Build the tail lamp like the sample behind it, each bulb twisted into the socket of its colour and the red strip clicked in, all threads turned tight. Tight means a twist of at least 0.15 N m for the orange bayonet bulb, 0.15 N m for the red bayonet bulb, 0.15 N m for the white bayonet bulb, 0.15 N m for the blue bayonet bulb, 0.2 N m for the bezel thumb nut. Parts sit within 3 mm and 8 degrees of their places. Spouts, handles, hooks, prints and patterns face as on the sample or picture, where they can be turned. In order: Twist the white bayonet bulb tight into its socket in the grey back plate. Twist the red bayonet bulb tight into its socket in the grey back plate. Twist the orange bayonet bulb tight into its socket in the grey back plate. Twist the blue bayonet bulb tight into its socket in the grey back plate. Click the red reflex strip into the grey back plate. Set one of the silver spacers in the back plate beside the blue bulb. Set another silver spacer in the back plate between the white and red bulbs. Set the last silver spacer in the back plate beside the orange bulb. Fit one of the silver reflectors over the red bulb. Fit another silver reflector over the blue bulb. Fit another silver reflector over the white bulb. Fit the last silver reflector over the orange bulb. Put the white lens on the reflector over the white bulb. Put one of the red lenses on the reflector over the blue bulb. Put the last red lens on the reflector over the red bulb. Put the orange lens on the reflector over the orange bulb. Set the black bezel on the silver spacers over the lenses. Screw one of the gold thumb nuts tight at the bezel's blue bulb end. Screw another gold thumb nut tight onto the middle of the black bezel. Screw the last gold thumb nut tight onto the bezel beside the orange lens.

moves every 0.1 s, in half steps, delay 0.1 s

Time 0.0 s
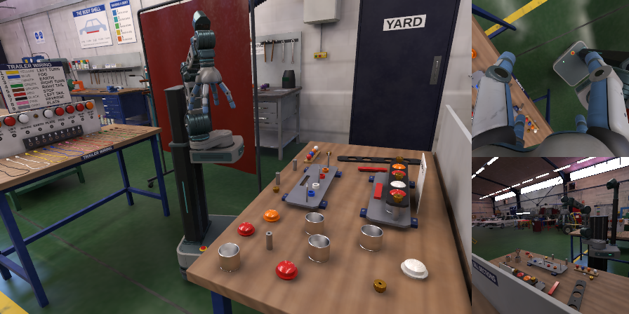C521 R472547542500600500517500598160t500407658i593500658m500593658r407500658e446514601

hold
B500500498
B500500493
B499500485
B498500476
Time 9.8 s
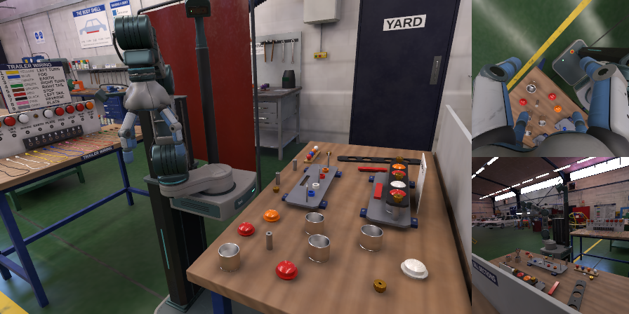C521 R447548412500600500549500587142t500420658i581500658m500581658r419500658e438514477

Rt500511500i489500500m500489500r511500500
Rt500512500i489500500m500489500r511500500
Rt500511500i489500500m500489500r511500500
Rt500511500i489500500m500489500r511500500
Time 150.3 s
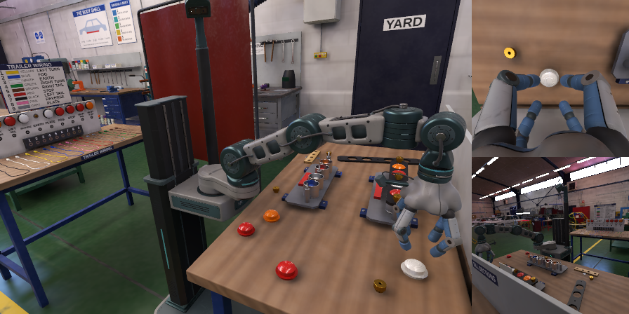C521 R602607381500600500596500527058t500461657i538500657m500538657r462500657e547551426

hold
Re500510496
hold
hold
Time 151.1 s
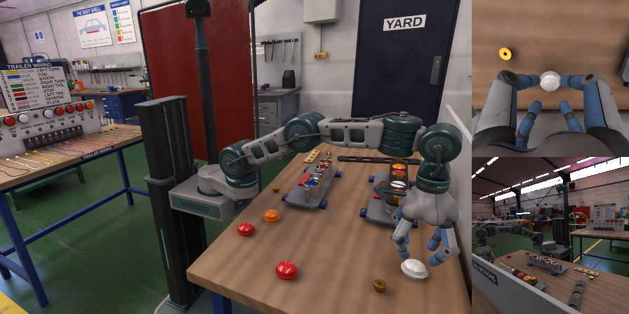C521 R602613381500600500596500527058t500461657i538500657m500538657r462500657e546550426

R500544500
R500536500
R500524500
R500512500t500505500i495500500m500495500r505500500
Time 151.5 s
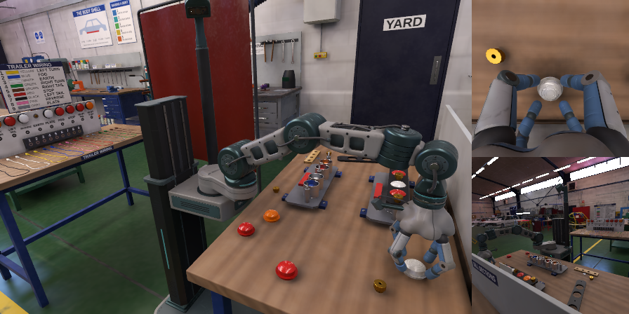C521 R602622381500600500596500527058t500461657i538500657m500538657r462500657e546550426

R500506500t500511500i489500500m500489500r511500500
Rt500511500i489500500m500489500r511500500
Rt500503500i498500500m500498500r501500500
Rt500503499i494500498m500494498r506500498
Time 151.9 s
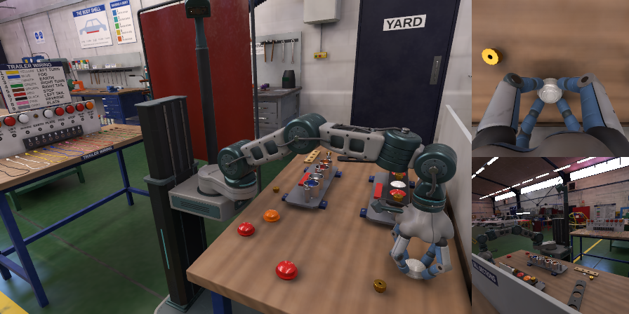C521 R602623381500600500596500527041t500470658i530500658m500530658r470500658e546551426

Rt500507496i487500494m500487494r513500494
Rt500511495i482500492m500482492r518500492
hold
hold
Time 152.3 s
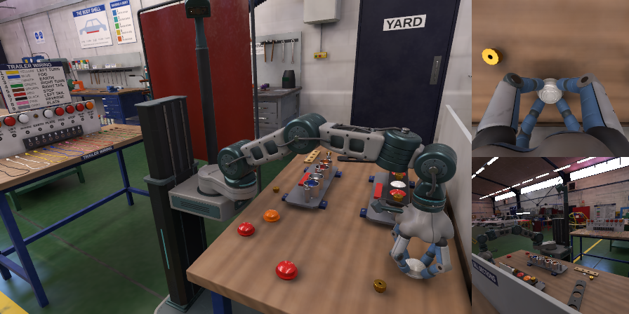C521 R602623381500600500596500527038t500471656i529500656m500529656r471500656e546551426

R498486505i484500494r516500494
R494472516
R488462541
R483460567
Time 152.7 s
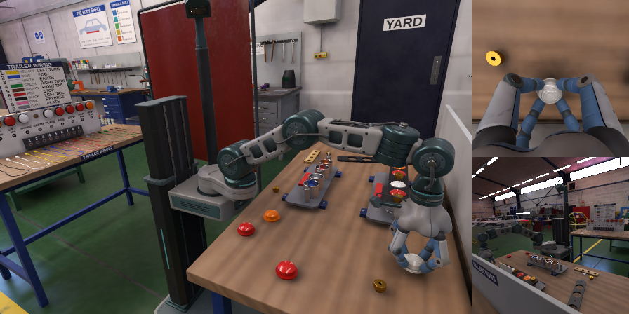C521 R601620383500600500596500527038t500471656i529500656m500529656r471500657e545548427

R476464588
R472470597
R471476599
R471478599
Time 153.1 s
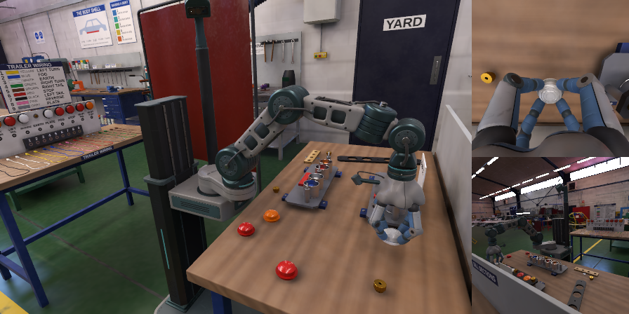C521 R596613402501600499596500527038t500471656i529500657m500529656r471500657e536533437

R472478601
R472478601
R472478601e454470543
R472478601e454474539
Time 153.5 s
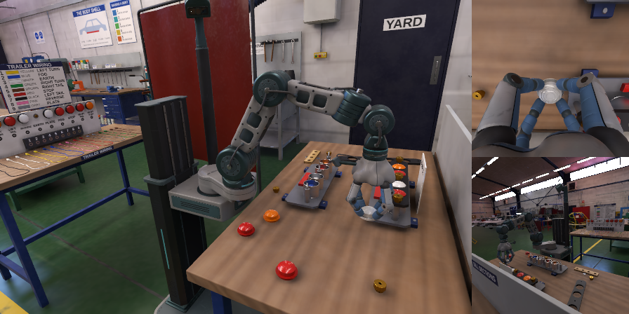C521 R590608423501600499596499527038t500471656i529500657m500529656r471500657e527522448

R471478599
R472478601
R474478602
R472478601
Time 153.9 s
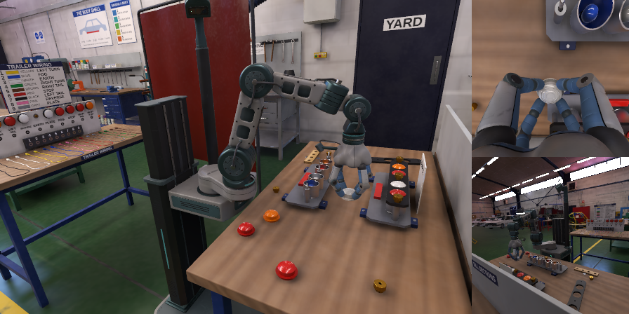C521 R583604444501600499596499527038t500471656i529500657m500529656r471500657e517517457

R472478603
R472478603
R473478600
R473478598
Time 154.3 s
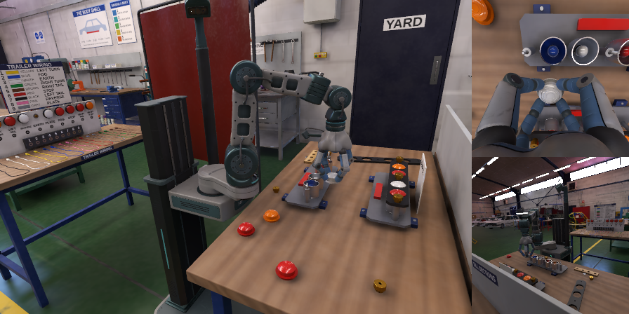C521 R577599465501600499596499527038t500471656i529500657m500529656r471500657e508514464

R475482593
R477488583
R484498560
R489506538
